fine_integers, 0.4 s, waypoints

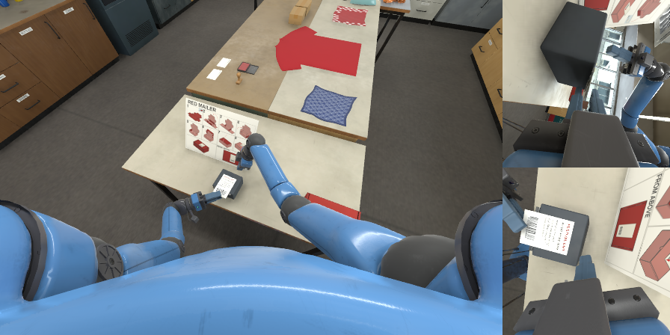R 555 56 920, 1 34 -94, 100 -1 0, 0. L 424 160 876, 37 -93 -8, 9 -5 99, 17. Base. Head 0 60. Camera 97 0 1719, 50 0 -87, 0 -100 0
55470,5613,92042,-20507,-20223,-3614,0,42409,16026,87611,16137,3676,2353,1714,0,0,0,-12,10487

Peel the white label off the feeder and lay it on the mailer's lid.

55424,5601,91954,-20633,-20091,-3595,0,42459,16038,87552,16102,3647,2278,12,-23,-49,2,-45,10483
